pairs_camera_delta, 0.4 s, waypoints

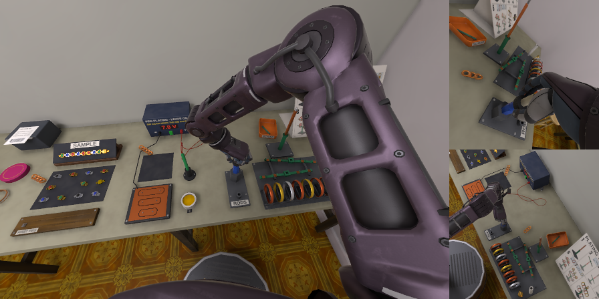R 40 36 532, 0 63 77, 100 2 -2, 26, tips 13 20 105, 19 58 106, 5 60 105, -8 33 49, -18 33 44. Base. Head 7 51. Camera 561, 0 -63 -78

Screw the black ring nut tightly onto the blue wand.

position x=+1 y=+0 z=+0 rotation rx=+0.3 ry=-31.2 rz=-38.6 grip=+6 thumb thumb_x=+0 thumb_y=-3 thumb_z=+0 index index_x=+0 index_y=+4 index_z=+0 middle middle_x=+0 middle_y=+2 middle_z=+0 ring ring_x=+0 ring_y=+0 ring_z=+3 little little_x=+0 little_y=+0 little_z=+3 | base forward=+0 left=+0 turn_left=+0.0
